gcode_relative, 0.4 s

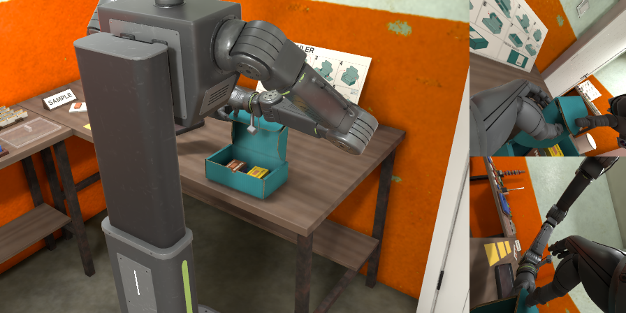R 364 106 225, 41 69 -59, -36 72 59, 81, tips 15 -8 103, 18 90 104, 4 89 105, -11 90 102, -24 88 86. L 417 90 164, -43 -90 -9, -90 41 18, 39, tips 14 -12 104, 18 -63 105, 4 -63 105, -10 -63 103, -23 -65 92. Base. Camera -758 -733 879, 70 50 -51, 56 -82 -3

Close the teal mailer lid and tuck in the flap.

T1 M100 (thumb) 0.9 -1.0 -0.7
T2 G91 G1 X0.7 Y6.7 Z-0.1 A-2.0 B0.1 C-11.4 S51.3
T2 M100 (thumb) -1.9 1.7 0.2
T2 M100 (index) 0.0 -6.4 0.0
T2 M100 (middle) 0.0 -6.2 0.0
T2 M100 (ring) 0.0 -6.2 0.0
T2 M100 (little) 0.2 -3.1 0.0
